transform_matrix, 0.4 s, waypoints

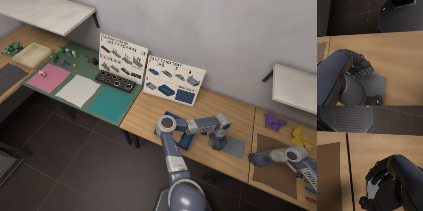R 463 -206 93, 42 -18 -89, -61 67 -42, 33, tips 15 23 124, 21 71 125, 4 71 125, -13 72 122, -28 73 109. L 465 79 86, 33 12 -94, 71 63 33, 48, tips 15 -15 124, 21 -78 126, 4 -78 125, -13 -79 122, -28 -81 109. Base. Camera 61 334 1004, 48 15 -86, 37 -93 5
right matrix: -0.667 -0.615 0.421 0.463 -0.725 0.666 -0.176 -0.206 -0.172 -0.423 -0.890 0.093; gripper: 0.033; thumb: 0.015 0.023 0.124; index: 0.021 0.071 0.125; middle: 0.004 0.071 0.125; ring: -0.013 0.072 0.122; little: -0.028 0.073 0.109
left matrix: -0.627 0.705 0.331 0.465 0.770 0.626 0.124 0.079 -0.120 0.333 -0.935 0.086; gripper: 0.048; thumb: 0.015 -0.015 0.124; index: 0.021 -0.078 0.126; middle: 0.004 -0.078 0.125; ring: -0.013 -0.079 0.122; little: -0.028 -0.081 0.109
base: 0.000 0.000 0.000

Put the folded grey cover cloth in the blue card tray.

right matrix: -0.837 -0.396 0.379 0.459 -0.488 0.853 -0.185 -0.212 -0.250 -0.340 -0.907 0.101; gripper: 0.036; thumb: 0.015 0.021 0.124; index: 0.021 0.072 0.125; middle: 0.004 0.072 0.125; little: -0.028 0.074 0.109
left matrix: -0.780 0.580 0.235 0.474 0.616 0.779 0.121 0.055 -0.113 0.239 -0.965 0.086; gripper: 0.058; thumb: 0.015 -0.010 0.124; index: 0.021 -0.083 0.126; middle: 0.004 -0.083 0.125; ring: -0.013 -0.084 0.122; little: -0.028 -0.086 0.109
